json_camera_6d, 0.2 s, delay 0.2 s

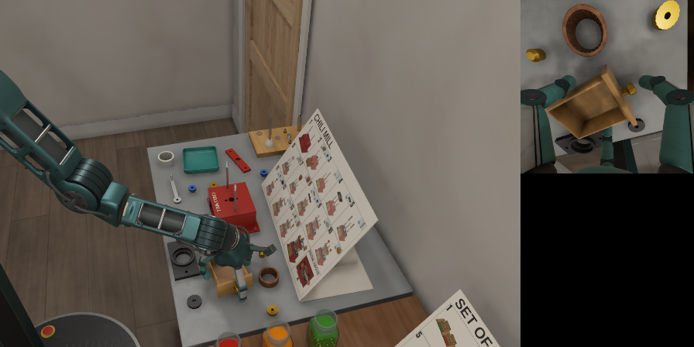R -70 255 1200, -3 74 67, -59 53 -61, 106, tips 0 -61 153, 53 31 153, -53 30 153. Base. Camera 1025, 3 -74 -67
{"arm": {"position": [-0.070, 0.255, 1.200], "rotation": [0.806, 0.414, -0.423, -0.591, 0.528, -0.609], "gripper": 0.106, "thumb": [0.000, -0.061, 0.153], "index": [0.053, 0.031, 0.153], "middle": [-0.053, 0.030, 0.153]}, "base": [0.000, 0.000, 0.000]}

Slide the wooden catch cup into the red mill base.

{"arm": {"position": [-0.070, 0.255, 1.200], "rotation": [0.806, 0.413, -0.424, -0.592, 0.530, -0.608], "gripper": 0.096, "thumb": [0.000, -0.055, 0.153], "index": [0.049, 0.029, 0.153], "middle": [-0.049, 0.028, 0.153]}, "base": [0.000, 0.000, 0.000]}
